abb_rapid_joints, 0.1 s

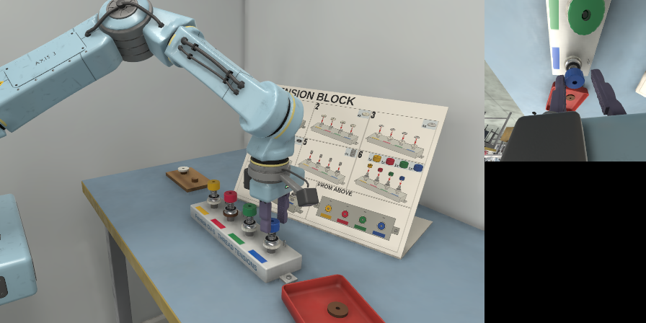R joints 0 59 -60 90 34 76 161, 535 -310 91, 0 0 -100, 97 26 0, 36. Torso joints 519. Camera 162 -804 427, 51 79 -34, 84 -54 0
MoveAbsJ [-0.4,58.8,-59.6,90.3,33.6,75.7,161.0], vmax, fine, tool0;
g_MoveTo 36.1;
Set_torso [518.8];

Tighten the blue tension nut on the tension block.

MoveAbsJ [-0.3,58.8,-59.6,90.3,33.7,75.8,161.0], vmax, fine, tool0;
